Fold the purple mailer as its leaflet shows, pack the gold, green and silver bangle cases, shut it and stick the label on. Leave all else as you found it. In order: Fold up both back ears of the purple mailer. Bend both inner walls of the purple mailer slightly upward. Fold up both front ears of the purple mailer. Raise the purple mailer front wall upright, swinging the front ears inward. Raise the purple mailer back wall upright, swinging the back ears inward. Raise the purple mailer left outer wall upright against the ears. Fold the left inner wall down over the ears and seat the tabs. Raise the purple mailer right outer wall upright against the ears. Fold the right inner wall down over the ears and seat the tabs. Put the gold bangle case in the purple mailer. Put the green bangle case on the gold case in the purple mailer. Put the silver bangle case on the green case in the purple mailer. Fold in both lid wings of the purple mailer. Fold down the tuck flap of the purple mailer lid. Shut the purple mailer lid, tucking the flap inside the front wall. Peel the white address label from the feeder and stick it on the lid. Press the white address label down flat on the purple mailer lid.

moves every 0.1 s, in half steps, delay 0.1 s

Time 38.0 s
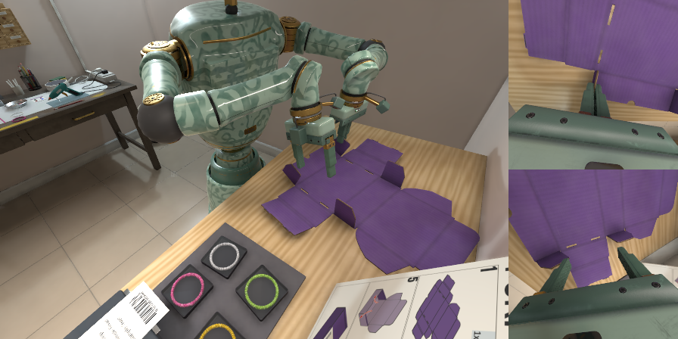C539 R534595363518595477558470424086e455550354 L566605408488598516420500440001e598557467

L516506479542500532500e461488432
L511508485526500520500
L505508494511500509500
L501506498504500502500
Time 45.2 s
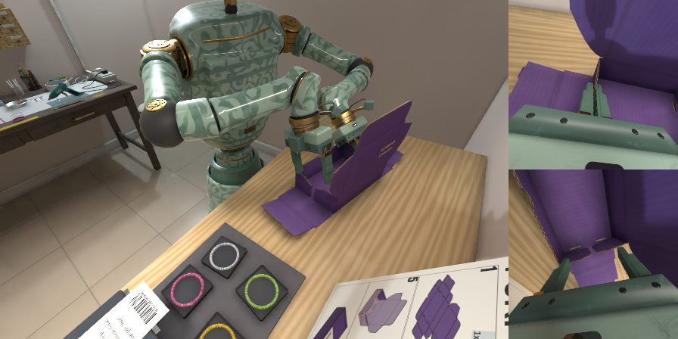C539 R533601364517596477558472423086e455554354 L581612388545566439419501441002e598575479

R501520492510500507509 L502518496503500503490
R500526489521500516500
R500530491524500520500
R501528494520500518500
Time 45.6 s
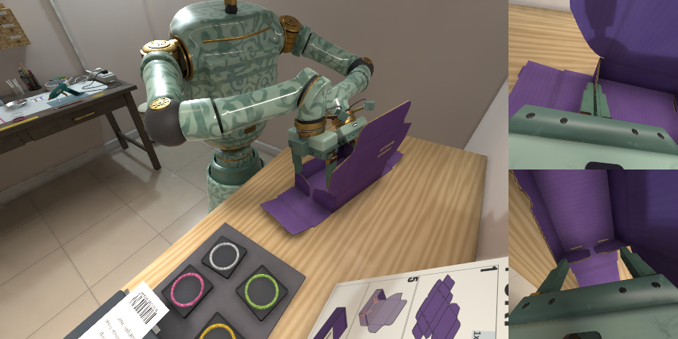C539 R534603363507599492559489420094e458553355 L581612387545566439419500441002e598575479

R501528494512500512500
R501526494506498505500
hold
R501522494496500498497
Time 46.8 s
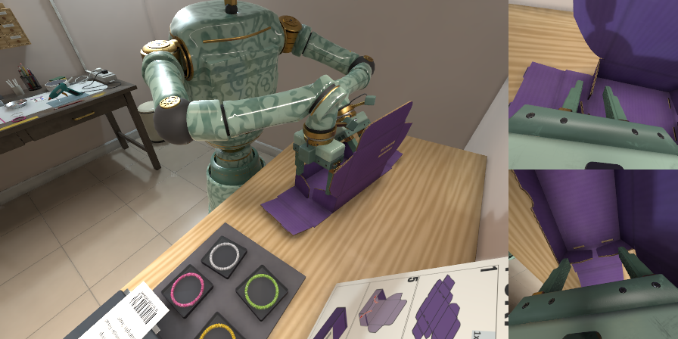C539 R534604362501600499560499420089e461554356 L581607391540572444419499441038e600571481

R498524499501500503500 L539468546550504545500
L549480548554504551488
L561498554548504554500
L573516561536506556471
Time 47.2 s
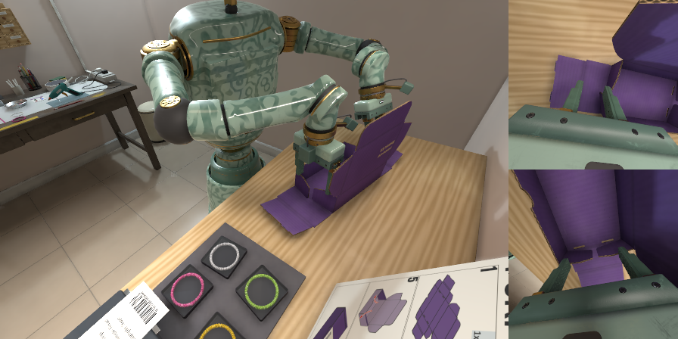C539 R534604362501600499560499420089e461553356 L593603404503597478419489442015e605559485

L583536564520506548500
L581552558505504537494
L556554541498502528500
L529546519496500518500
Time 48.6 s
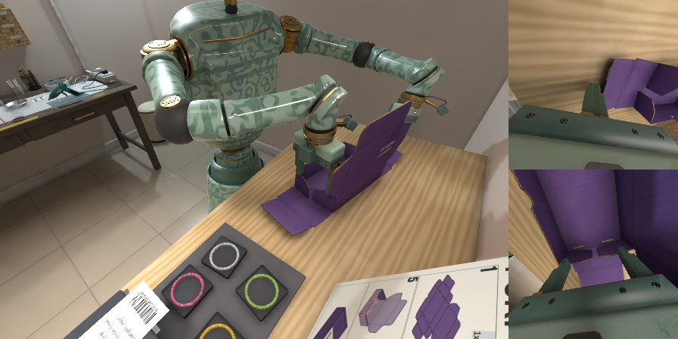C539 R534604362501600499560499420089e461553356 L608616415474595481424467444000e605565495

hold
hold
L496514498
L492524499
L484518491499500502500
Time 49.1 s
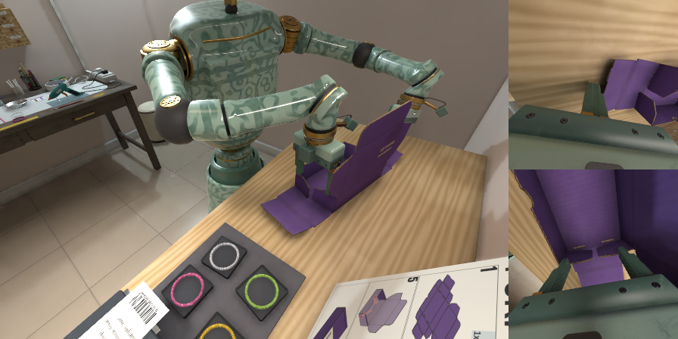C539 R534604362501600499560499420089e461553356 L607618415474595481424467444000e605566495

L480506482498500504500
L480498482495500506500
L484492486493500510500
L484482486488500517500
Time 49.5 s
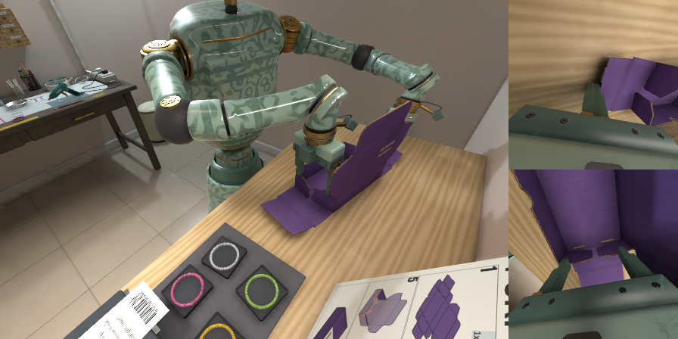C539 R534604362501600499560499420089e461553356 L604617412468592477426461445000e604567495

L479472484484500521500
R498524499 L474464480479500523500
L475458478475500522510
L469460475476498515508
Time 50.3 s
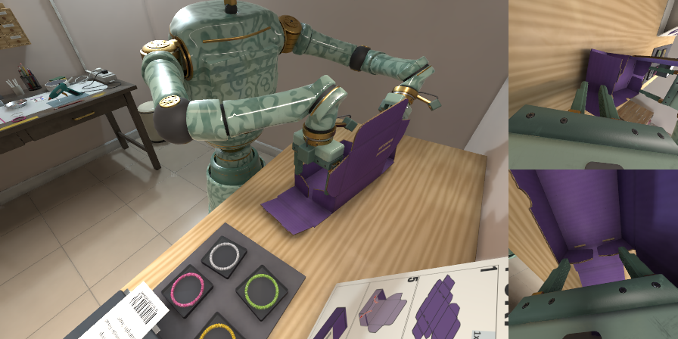C539 R533604362500600500560500420090e461553356 L590604402454575451437434459037e604570499

L448494459496500505510
L448500459501500498500
L452504461507500490500
L460508467519498478500
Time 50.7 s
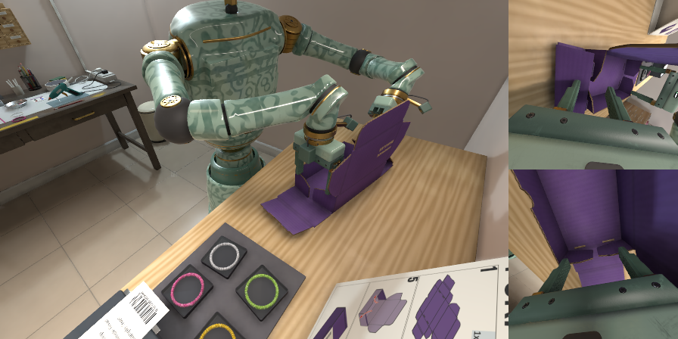C539 R534604363500600500560499420089e461553356 L579603394456576452435436459047e603571492

L469512475528498467496
L481514485531496461500
L491514491528496462500
L498508495520498474500
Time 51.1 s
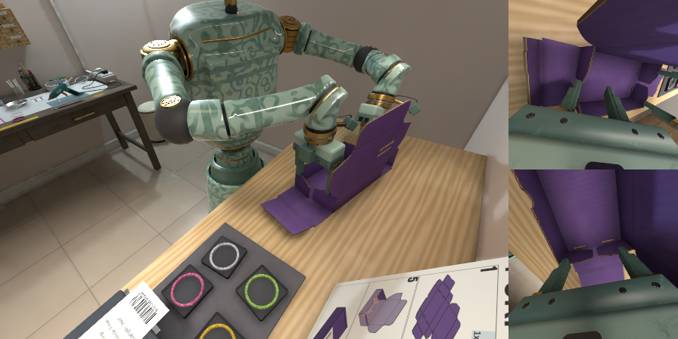C539 R534604362501600500560499420089e461553356 L574605391480593468423465447043e601564478

L499504497511498485500
hold
hold
hold
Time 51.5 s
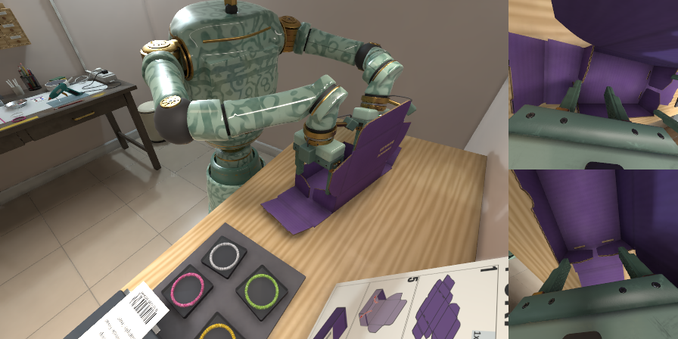C539 R534604362501600499560499420089e461553356 L574606391486595472421473445043e601562474

L507478503
L515460516503500499495
L535476544507500494500
L549510566509500491471
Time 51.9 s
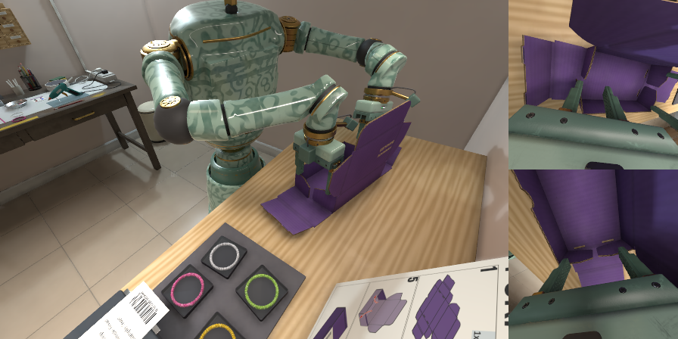C539 R534604362501600500560499420089e461553356 L578600395488596474421475444038e603558478

L534544551
L504564520503500497491
L477548488
L459522469
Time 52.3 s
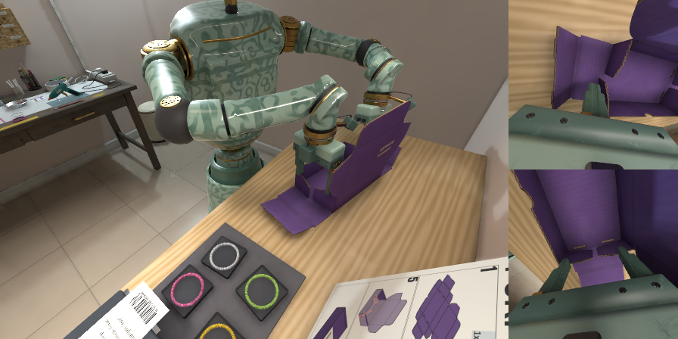C539 R534604362501600499560499420089e461553356 L580610401491597477420479443000e604562483

L455508464
L459504469
L474502480
L493500492
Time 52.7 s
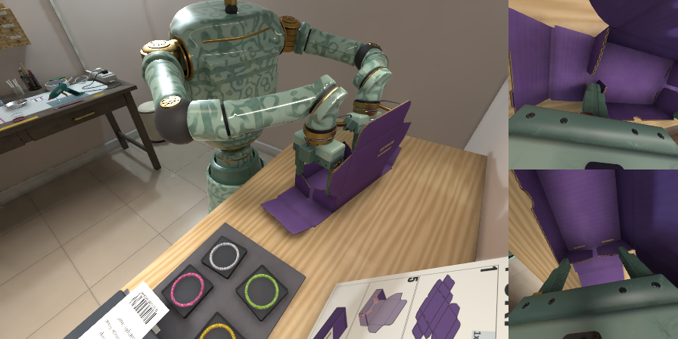C539 R534604362501600500560499420089e461553356 L572611395492597477420480443000e601563475

L525496513498500504500
L551490532498500505500
L575472543498500510500
L587456546500502515500
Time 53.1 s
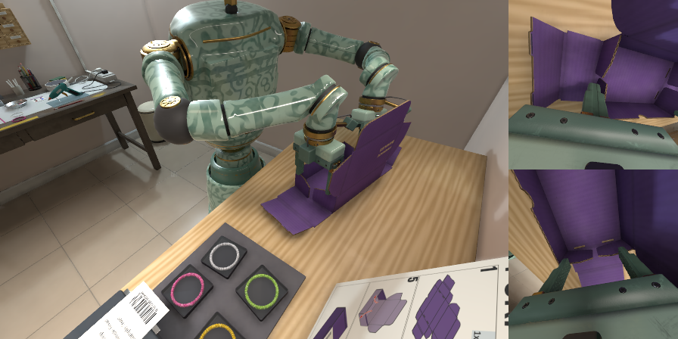C539 R534604362501600499560499420089e461553356 L581608401488596475421475443000e604561484

L597458548499504522500
L599476549498504528500
L580516541495502531500
L553552528491502531500
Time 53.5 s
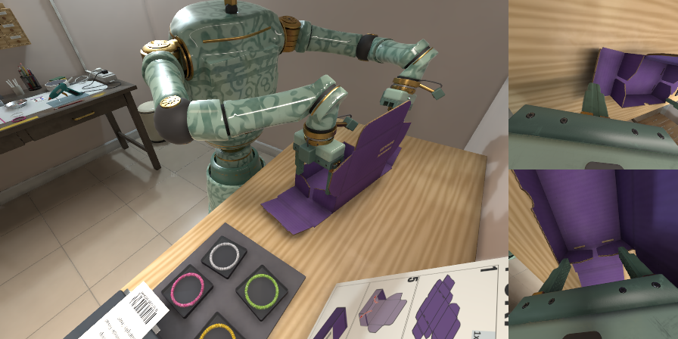C539 R534604362501600499560499420089e461553356 L602605412466590473427456447000e606560496

L518562508490502522500
L495552491492500512500
L488532488497500507500
L493516492
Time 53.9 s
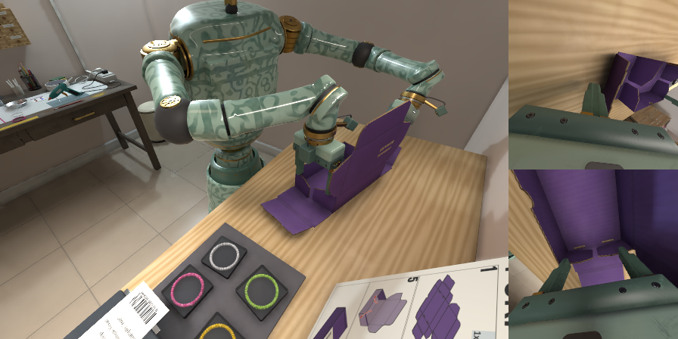C539 R534604362501600500560499420089e461553356 L602614412457585469432447450000e605566497

L497508497
L499504497
hold
hold
L484508486497500501500
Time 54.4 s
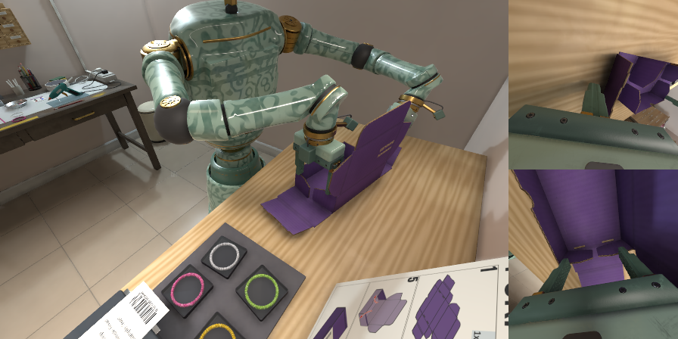C539 R534604362501600499560499420089e461553356 L602615411457585469432447450000e605567497

L471514476497500503500
L471512476
L479504484
L487490490497498503500
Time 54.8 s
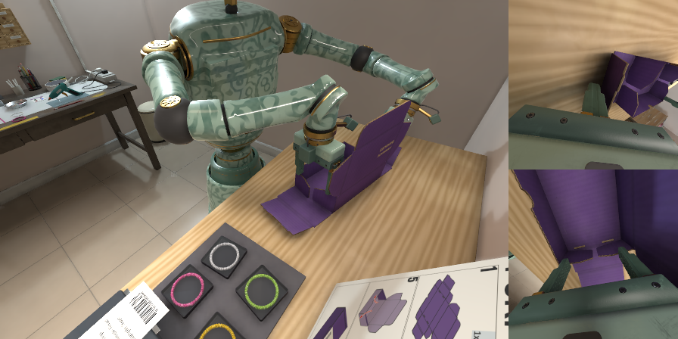C539 R534604362501600499560499420089e461553356 L596617408456584468432445450000e604569495

L493478492492498503510
L493470492489498506506
L490466489486498507500
L487466485486498507509
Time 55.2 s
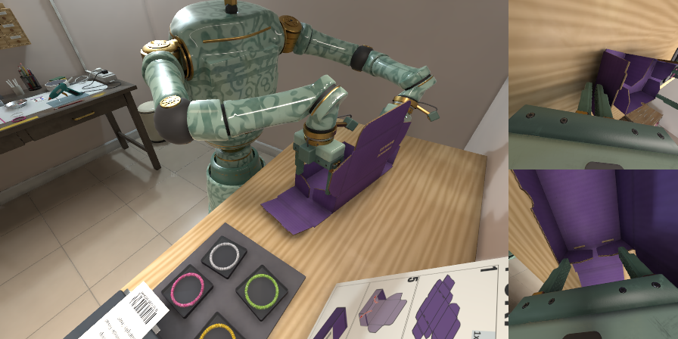C539 R534604362501600499560499420089e461553356 L594612406454580462435440453002e604568498

L484468482484498506522
L479472479486496502500
L472476474487496499515
L462484468491498500500
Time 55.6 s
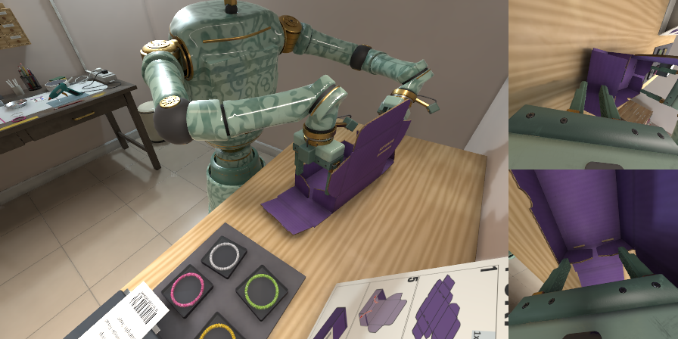C539 R534604362501600499560499420089e461553356 L590605403453574452437434458037e604569499

L454490462497500503508
L452496461501500498500
L453502463507498490500
L461508469519498478500
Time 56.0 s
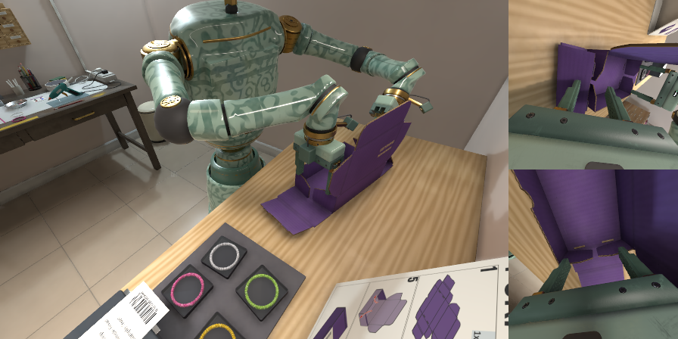C539 R534604362501600499560499420089e461553356 L580603395455574451437434459046e603569492

L469512475528498467496
L479514484531496461500
L489514491528496462500
L498508495521498472500
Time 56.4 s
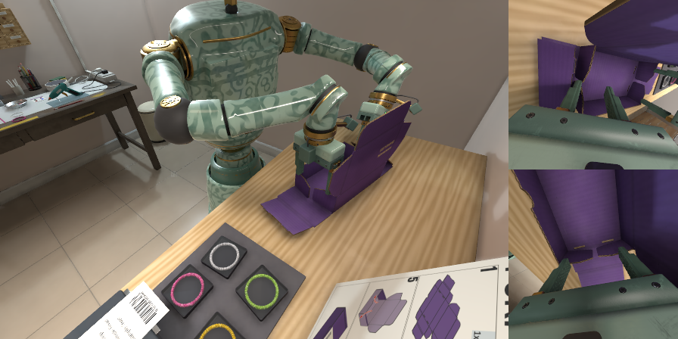C539 R534604362501600499560499420089e461553356 L574605391476591466424461447042e602562478

L502504496511498485500
hold
hold
L507476503
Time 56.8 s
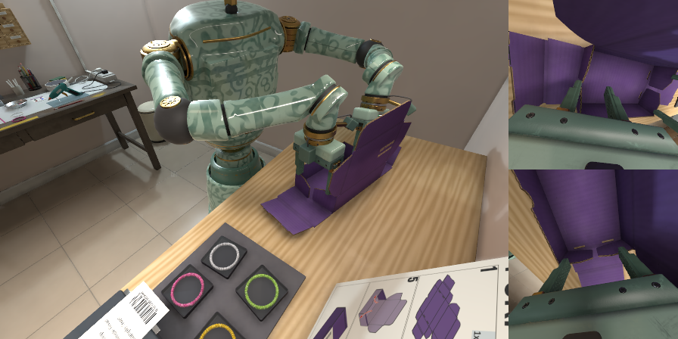C539 R534604362501600499560499420089e461553356 L574606391486595472422472444042e601560475

L518454513498500504500
L550458536493498510500
L581478558491498516494
R497524501 L596498570490498517500
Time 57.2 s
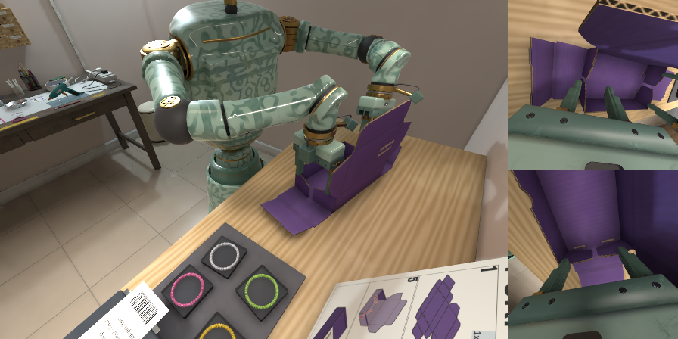C539 R534604362501600500560499420089e461553356 L581598396482593469424467444040e605557486

L590512567491498516500
L552538536493500510500
R496524498 L511562505497500503495
L486568487500500500500
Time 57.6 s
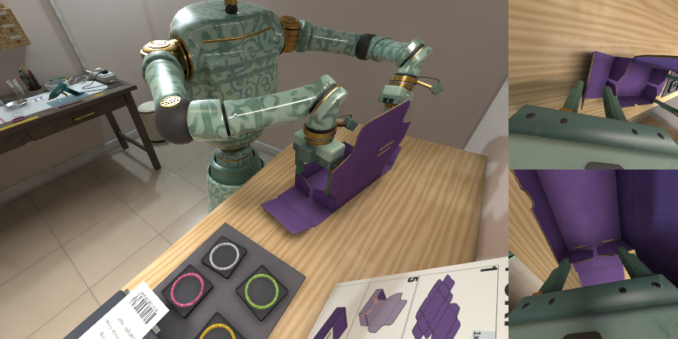C539 R534604363500600500560500420089e461553356 L596603407473589463428456447031e606561499

L481556485500500500478
L487532490
L495512496
L499502497
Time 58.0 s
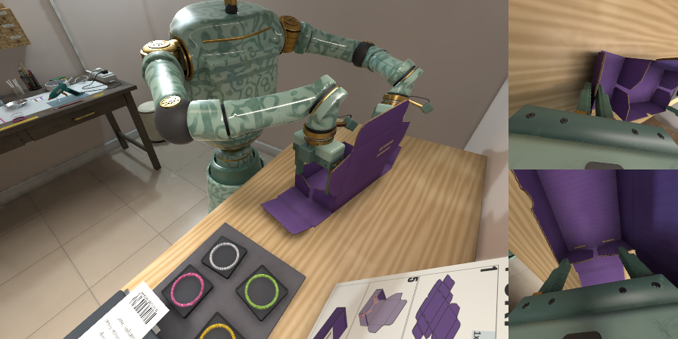C539 R534604363501600500560500420089e461553356 L593613405474589463428456447009e605565497

L501500498502500501491
L501500498
hold
L497496497500500500500
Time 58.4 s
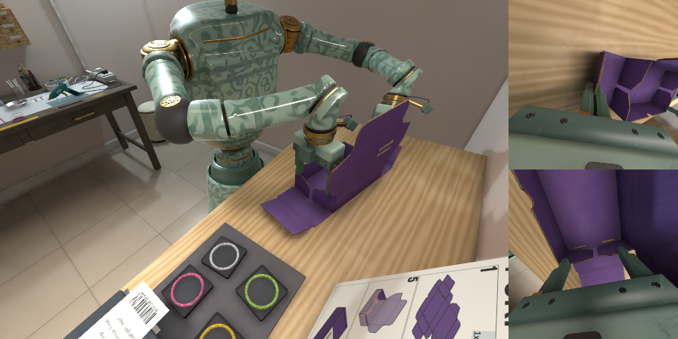C539 R534604363500600500560500420089e461553356 L594613406474589463428457446002e605565497

L496490494503500497500
L494484493506500492500
L491478491509500489500
L488474488510500487500
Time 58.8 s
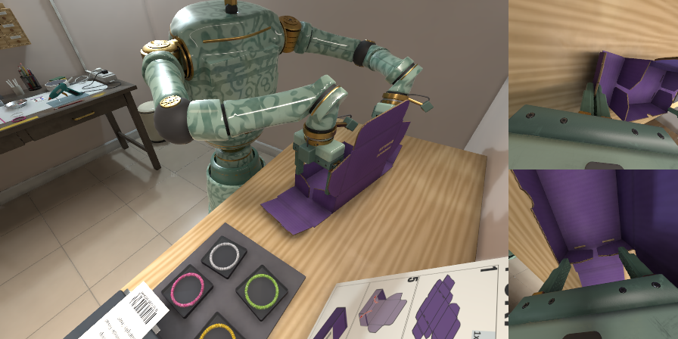C539 R533604362500600500560499420089e461553356 L593610405479592467426463444002e606562494

L484472486511502485500
L481472483512502483500
L480474482512500483500
L480478482510500487500
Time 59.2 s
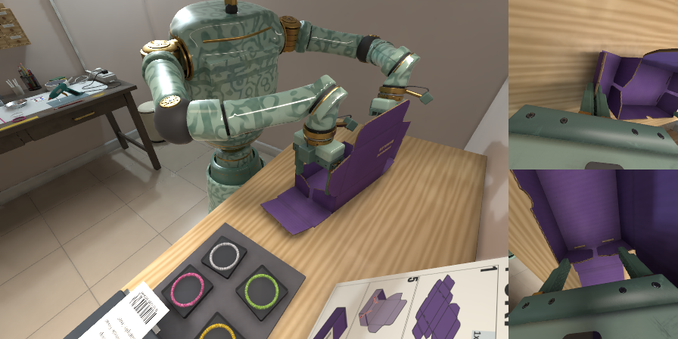C539 R534604362501600499560499420089e461553356 L591604403491597476422479442002e605556485

L481482485507500490500
L487490490505500494500
L493496492
hold
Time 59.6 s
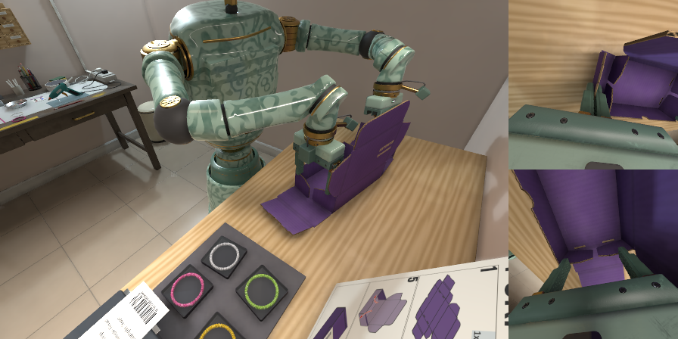C539 R534604362501600500560499420089e461553356 L588601401499598482420488441002e604553480

hold
L489494491502500496500
L481486483507502490500
L473482477510502487500
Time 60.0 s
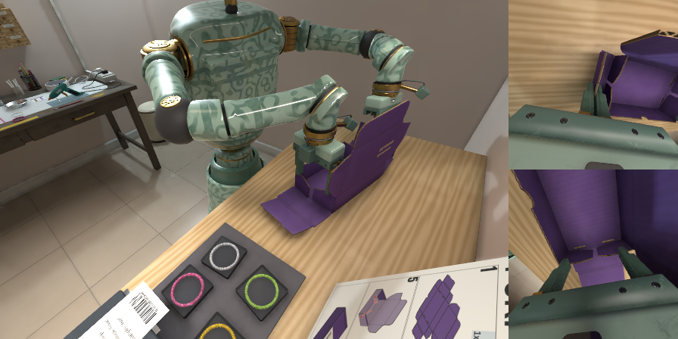C539 R534604362500600500560499420089e461553356 L587600400501599484420491440002e604551477

L469484475511500485500
L469488475512500483500
L469492475513500482500
L470496478511500485500
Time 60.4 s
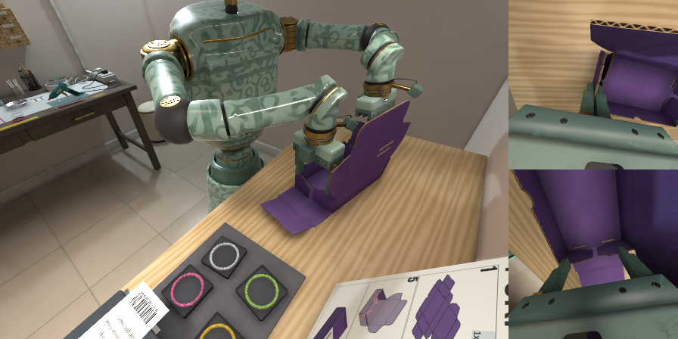C539 R534604362501600500560499420089e461553356 L581596396514599493420507440002e598545464

L476498480508502488500
L484500486505502494500
L493500492502500496500
L504502502502500496500
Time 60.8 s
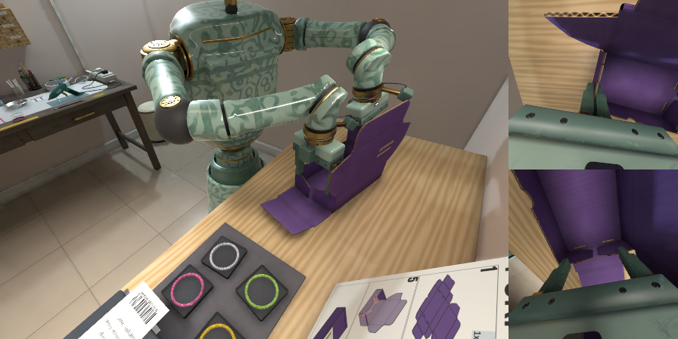C539 R534604362501600500560499420089e461553356 L577596393522598499421517441002e594542458

L512502508502500495528
L518504513506500492500
L524500515507500490515
L521464512500500500500
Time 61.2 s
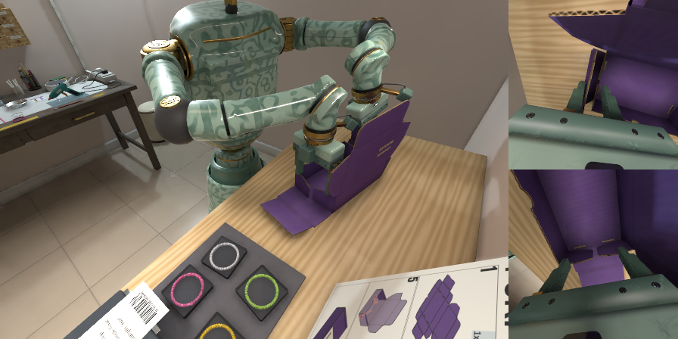C539 R534604362501600500560499420089e461553356 L579596395526596502422523442035e595541459

L521430512489502515500
L538452528470504541500
L558498542455504565505e563582651
L564538544448504575500e543612662
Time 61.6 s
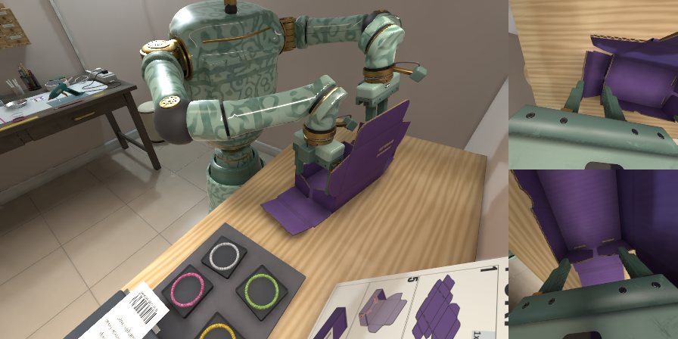C539 R533604362501600500560499420089e461553356 L586587400506599488419498442040e605545479

L552560535449504574504
L533570519458502560500
L520568509469502545500
L510548502481502527500
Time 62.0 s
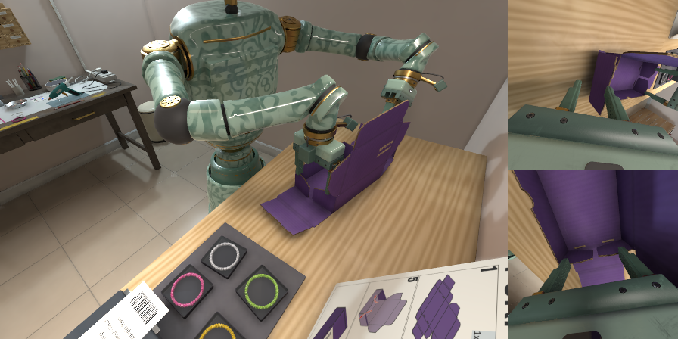C539 R534604363500600500560500420089e461553356 L595599406459581457432442454043e606564501

L506528501492500514500
hold
hold
hold
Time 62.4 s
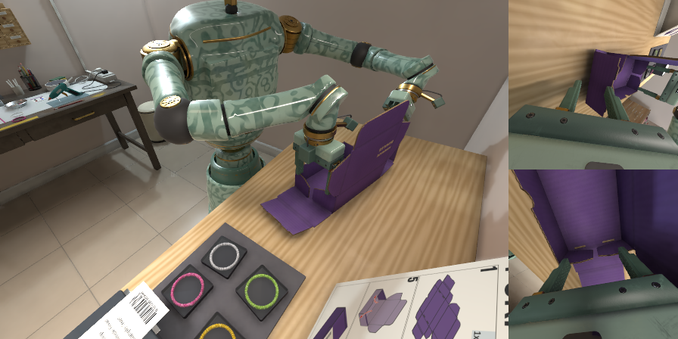C539 R534604363500600500560500420089e461553356 L596604407452574453438433459043e605567502

hold
L505514504504500500466
L507526508509502500460
L505544504513504501477
L499556497515504500500
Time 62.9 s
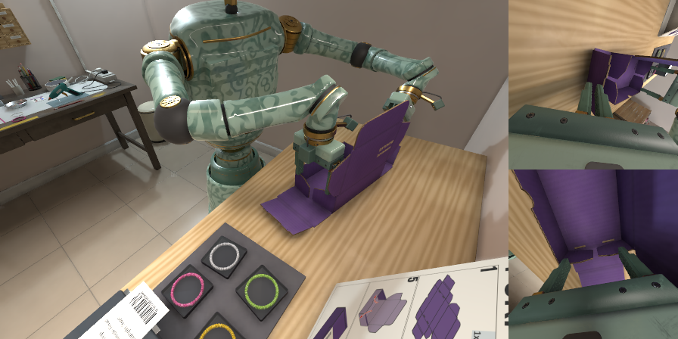C539 R534604363500600500560500420089e461553356 L597607408451575456438435457000e605568500

L488554488513502499500
L478540481507502499500
L469522475501502503500
L467506472495500506500
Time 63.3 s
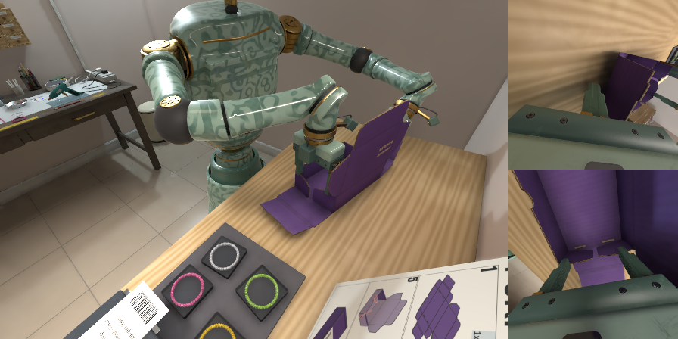C539 R534604363500600500560500420089e461553356 L594617406450578463437438454000e603571495

L471486476486498516500
L478472481479498523500
L480466482474498523500
L478466481473496521500
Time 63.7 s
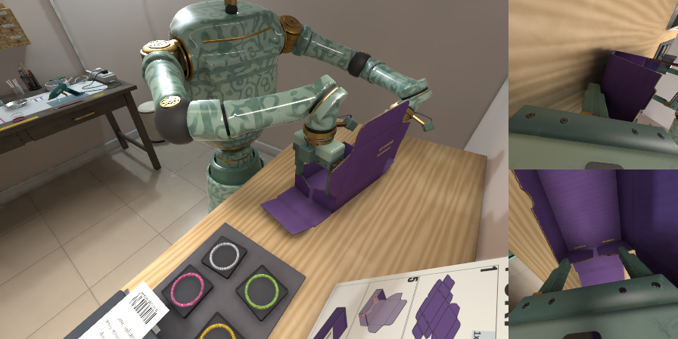C539 R534604362500600500560500420089e461553356 L588614401441566454446425461000e602575496

L480470482477496518500
L485476484480496515510
L487480485485498509508
L488484488494498499510
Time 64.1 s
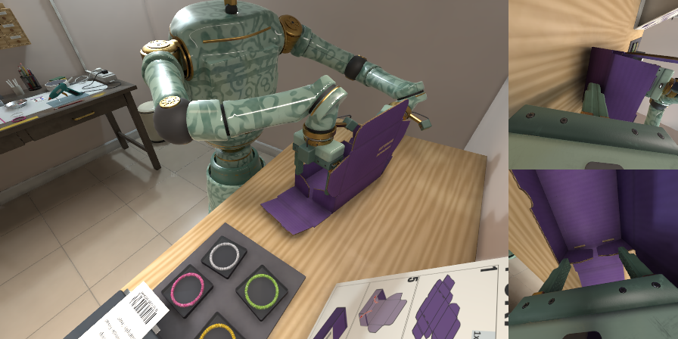C539 R533605362500600500560499420089e461553356 L583608398435551443457414473008e600579499

L485488484505496485500
L480490480514494473525
L478492481525496465500
L477494483531498459511
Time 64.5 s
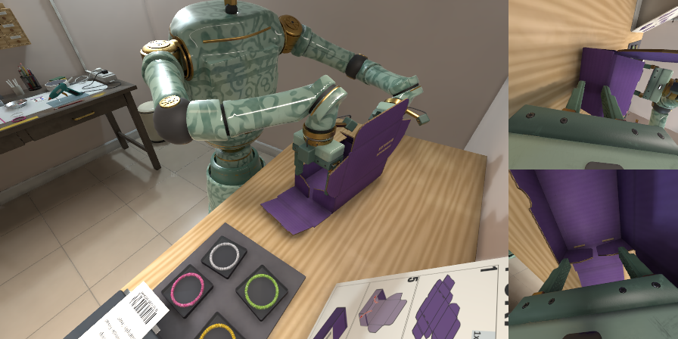C539 R533604362500600499560499420089e461553356 L580605395448566446443426464031e603573496

L472498479534498458500
L464508473533498460500
L467514476531498461500
L485514489531496461500
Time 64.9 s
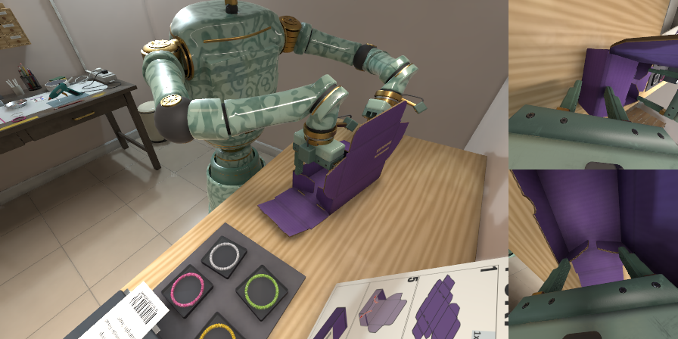C539 R533605362500600500560500420089e461553356 L575605391473589463426456449043e603563481

L497510497521496472500
L501506498511498485500
hold
L501504498
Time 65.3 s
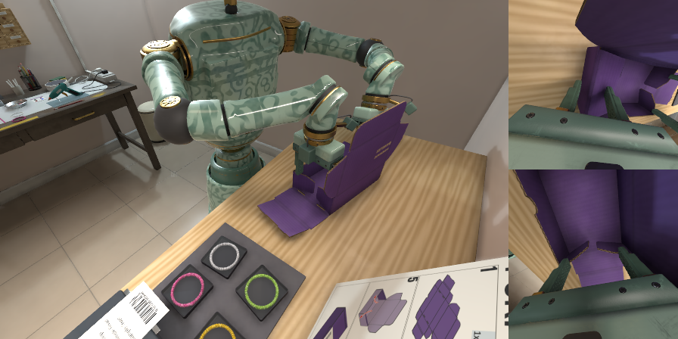C539 R533605362500600500560500420089e461553356 L574606391486595472422472444043e602559475

L501504498
hold
hold
L498504495502500496500
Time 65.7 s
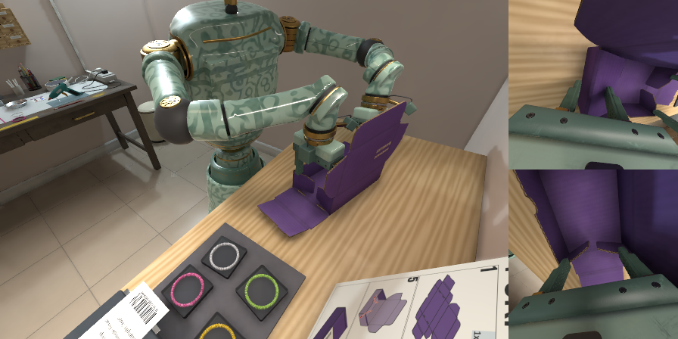C539 R533605362500600500560500420089e461553356 L574606391486595472422472444043e602559475

L492504488501502492500
L491510485502500481500
L497516488503496469500
L507522490497494459500
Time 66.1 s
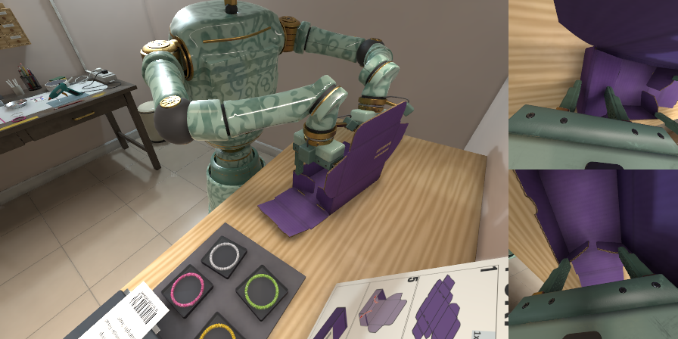C539 R533605362500600500560500420089e461553356 L573607389496596473419481444043e600557470

L514522489487494455496
L524518487477494459500
L532512484468496464497
L534510482464498468500
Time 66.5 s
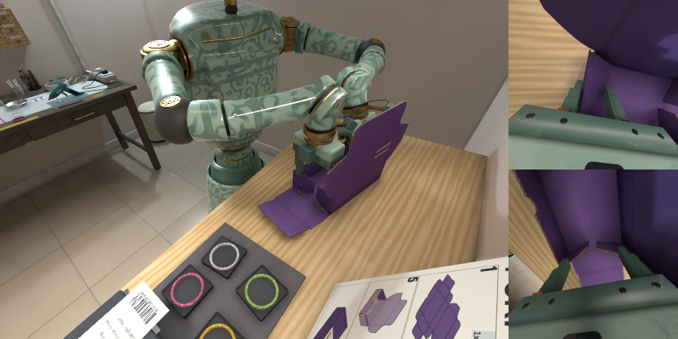C539 R533605362500600500560500420089e461553356 L576611387526589462419499441037e599560469

L531512479467500472489
L521514483478500481500
L510512492490500493474
hold
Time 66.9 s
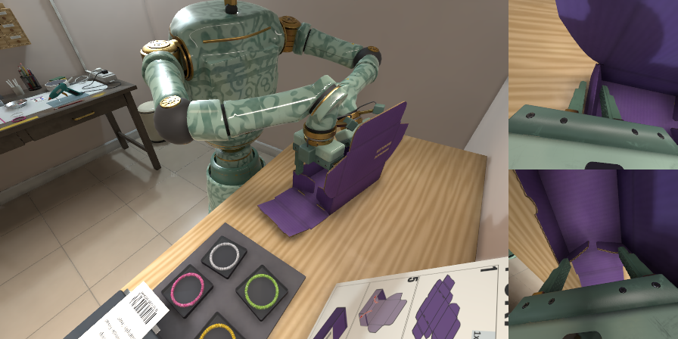C539 R533605362500600500560500420089e461553356 L580613383539574445419500442015e599565473

hold
L503512497
L503520497
L503528497
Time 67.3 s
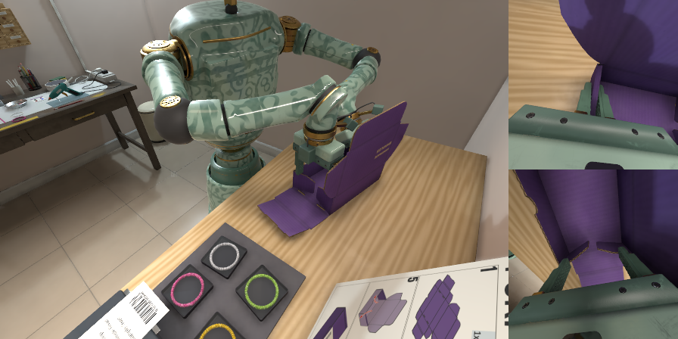C539 R533605362500600500560500420089e461553356 L581613383540573444419500441009e599566473

L503534497
L503538497
L503540497502500501500
L503542497
